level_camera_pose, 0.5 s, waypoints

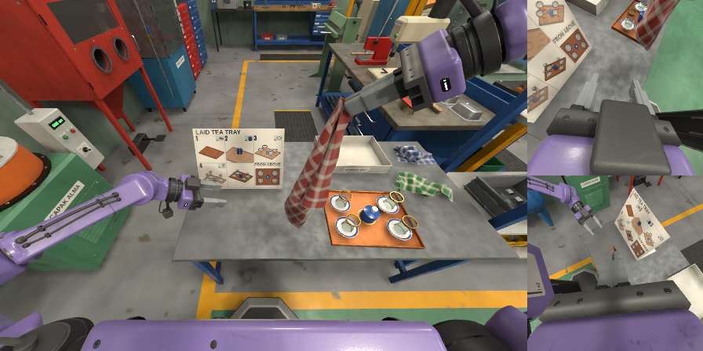R 161 157 297, -66 68 32, 33 -13 94, 2. L -144 479 320, 78 57 27, 34 -1 -94, 57. Base. Head 0 50. Camera 1541, 0 77 64, 100 0 0
R540539324434568532533487594002 L464620330578557527534499406057 B500500500 E500500

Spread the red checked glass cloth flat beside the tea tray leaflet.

R522541334429565528525487596002 L471622327593521531532500405057
